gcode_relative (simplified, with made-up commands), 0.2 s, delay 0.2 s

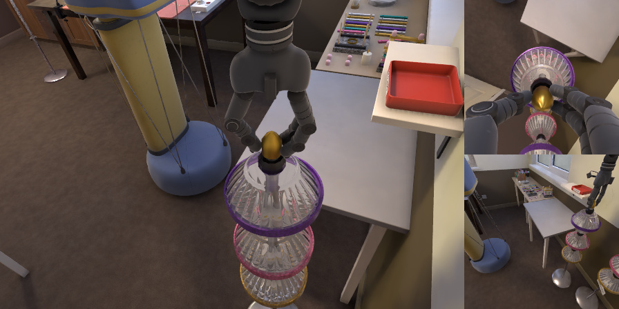R 916 -635 1140, 0 -1 -100, 89 46 0, 29, tips 0 -27 177, 15 23 178, -15 25 178. Base. Camera 1082 -972 1500, -42 56 -71, 85 51 -10

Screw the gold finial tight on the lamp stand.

G91 G1 X0.0 Y0.0 Z0.0 A0.0 B0.0 C0.0 S61.5
M100 (thumb) 0.0 -7.4 0.1
M100 (index) 0.0 9.4 0.0
M100 (middle) 0.0 7.1 0.1
